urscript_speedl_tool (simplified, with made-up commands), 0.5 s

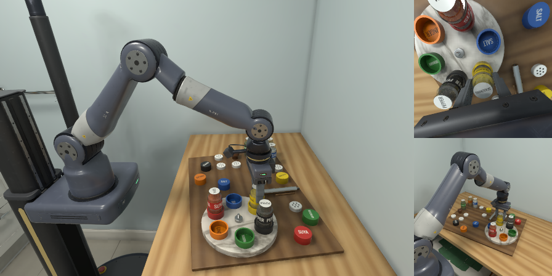R 125 462 566, 1 100 0, -4 0 100, 43. Base. Camera 556, -3 43 90, 100 6 0

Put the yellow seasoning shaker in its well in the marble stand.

speedl(in_tool([0.000, 0.000, 0.000, 0.00, 0.01, 0.00]), a=5)
rq_move(118)
set_base([0.000, 0.000, 0.000])
